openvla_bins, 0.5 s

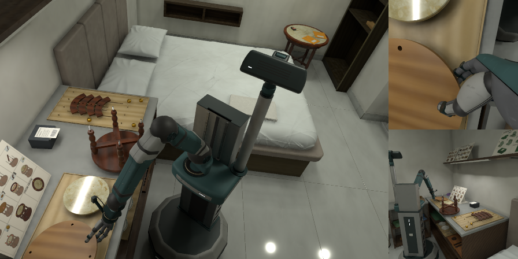R -432 465 1152, -67 73 -15, 19 36 91, 49, tips 16 19 125, 23 85 126, 6 83 125. Base. Camera 2048, 11 -70 -71

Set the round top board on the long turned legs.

121 98 93 135 139 124 12 129 143 123 128 114 125 128 115 125 128 128 128
